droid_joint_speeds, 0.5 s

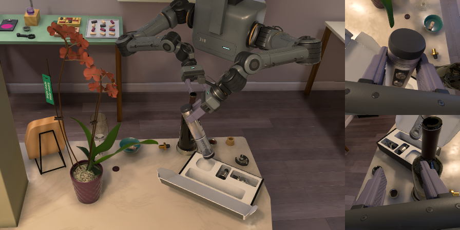R joints 65 25 -65 127 -52 -45 -79, 440 116 263, 53 72 -44, 81 -59 2, 58. L joints 118 46 -114 85 -45 25 -101, 660 205 310, 41 -52 -75, -87 -47 -14, 48. Torso joints 472. Base. Camera 1656 711 1150, -69 -40 -60, -55 83 7

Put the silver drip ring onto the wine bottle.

[-0.32, -0.06, -0.35, -0.26, 0.53, 0.11, -0.74, 0.39, 0.01, -0.51, -0.37, -0.48, -0.33, 0.20, -0.43, 0.68, 0.000, 0.000, 0.000, 0.000]
